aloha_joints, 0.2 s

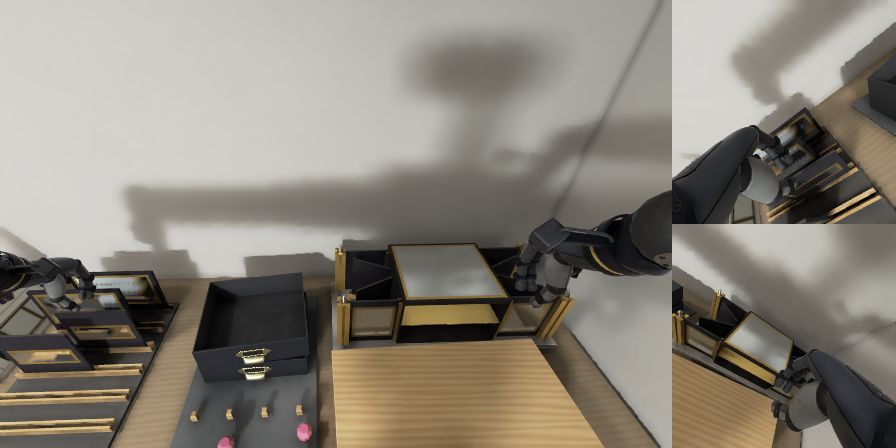R joints -37 135 37 120 82 -43 64, 520 -199 333, 0 0 -100, 99 17 0, 17, tips 15 31 124, 24 63 125, 7 63 125, -10 40 66, -21 39 59. L joints 91 101 -104 90 85 -41 7, 428 641 192, 0 0 -100, -96 -27 0, 18, tips 15 -30 125, 23 -63 125, 7 -63 126, -10 -40 66, -22 -39 60. Torso joints 758. Base. Head 13 35. Camera 136 21 686, 80 19 -57, 23 -97 0
[1.595, 1.756, -1.807, 1.571, 1.489, -0.713, 0.130, 0.19, 0.015, -0.030, 0.125, 0.023, -0.063, 0.125, 0.007, -0.063, 0.126, -0.010, -0.040, 0.066, -0.022, -0.039, 0.060, -0.644, 2.359, 0.654, 2.087, 1.432, -0.755, 1.109, 0.18, 0.015, 0.031, 0.124, 0.024, 0.063, 0.125, 0.007, 0.063, 0.125, -0.010, 0.040, 0.066, -0.021, 0.039, 0.059, 0.758, 0.000, 0.000, 0.000, 0.234, 0.612]

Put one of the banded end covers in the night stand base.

[1.582, 1.750, -1.823, 1.570, 1.483, -0.684, 0.141, 0.19, 0.015, -0.030, 0.125, 0.023, -0.063, 0.125, 0.007, -0.064, 0.126, -0.010, -0.040, 0.066, -0.021, -0.039, 0.060, -0.643, 2.358, 0.654, 2.089, 1.432, -0.756, 1.110, 0.18, 0.015, 0.031, 0.124, 0.024, 0.063, 0.125, 0.006, 0.064, 0.125, -0.010, 0.041, 0.065, -0.021, 0.039, 0.059, 0.758, 0.000, 0.000, 0.000, 0.233, 0.612]
